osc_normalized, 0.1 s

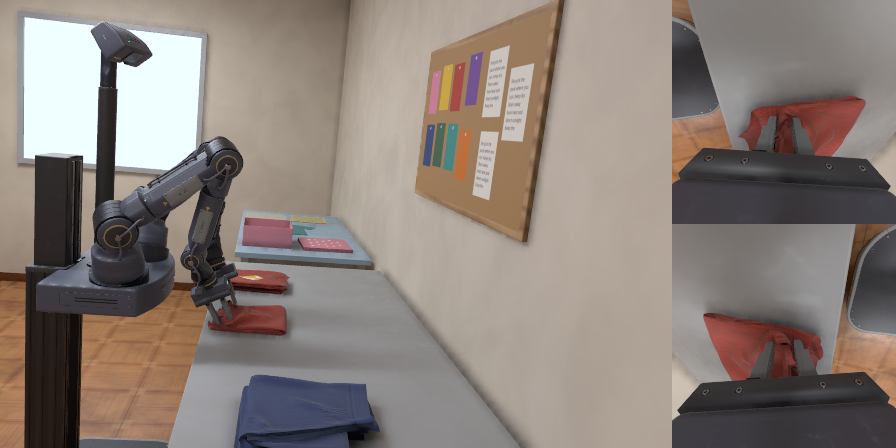R 352 -54 42, 42 19 -89, -90 0 -43, 28. L 357 104 41, 41 -19 -89, 91 0 42, 21. Base. Camera 483 -1740 642, 11 98 -16, 99 -10 10

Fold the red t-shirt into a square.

[-0.003, -0.005, 0.002, -0.006, 0.019, 0.001, 0.49, -0.008, 0.001, 0.005, 0.000, 0.000, 0.000, 0.48, 0.000, 0.000, 0.000]
